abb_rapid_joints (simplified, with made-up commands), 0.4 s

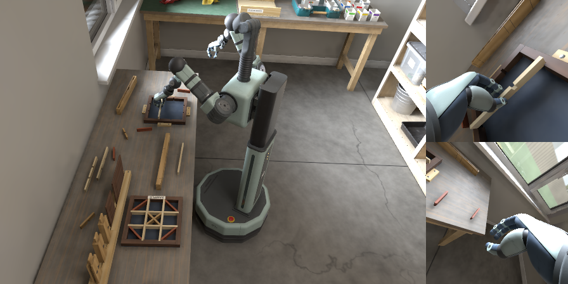R joints 151 -9 -60 125 -56 -6 -21, 424 -369 206, 0 0 -100, 100 0 0, 16, tips 13 25 104, 20 53 105, 5 54 105, -8 34 55. L joints 121 -5 43 97 60 2 38, 528 71 41, -2 -3 -100, -85 -52 3, 3, tips 13 -31 105, 20 -47 105, 5 -48 105, -9 -36 47. Torso joints 664. Base. Camera -442 1336 1277, 31 -65 -69, -87 -48 7
T_ROB_R: MoveAbsJ [151.2,-9.1,-60.5,124.8,-56.2,-6.2,-21.2], v10, fine, tool0;
T_ROB_R: g_MoveTo 16.0;
T_ROB_R: Set_thumb [12.6,25.0,104.0];
T_ROB_R: Set_index [19.7,53.5,105.0];
T_ROB_R: Set_middle [5.1,53.6,104.9];
T_ROB_R: Set_ring [-8.3,33.8,55.2];
T_ROB_L: MoveAbsJ [120.7,-4.9,43.1,96.7,60.1,2.5,37.7], v10, fine, tool0;
T_ROB_L: g_MoveTo 3.4;
T_ROB_L: Set_thumb [13.0,-31.2,104.8];
T_ROB_L: Set_index [20.4,-46.7,105.2];
T_ROB_L: Set_middle [5.4,-47.8,104.8];
T_ROB_L: Set_ring [-8.7,-35.9,46.6];
Set_torso [664.4];
Set_base [0.0,0.0,0.0];

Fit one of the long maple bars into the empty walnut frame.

T_ROB_R: g_MoveTo 16.3;
T_ROB_R: Set_thumb [12.7,25.0,103.9];
T_ROB_R: Set_index [19.7,53.0,105.0];
T_ROB_R: Set_middle [5.1,53.1,104.9];
T_ROB_R: Set_ring [-8.6,33.4,55.5];
T_ROB_L: MoveAbsJ [119.9,-5.1,42.7,96.4,59.9,3.1,38.0], v20, fine, tool0;
T_ROB_L: g_MoveTo 0.0;
T_ROB_L: Set_thumb [14.8,-43.7,100.1];
T_ROB_L: Set_index [18.8,-39.9,102.6];
T_ROB_L: Set_middle [4.5,-41.8,102.0];
T_ROB_L: Set_ring [-8.6,-36.0,46.6];
Set_base [0.0,0.1,0.0];
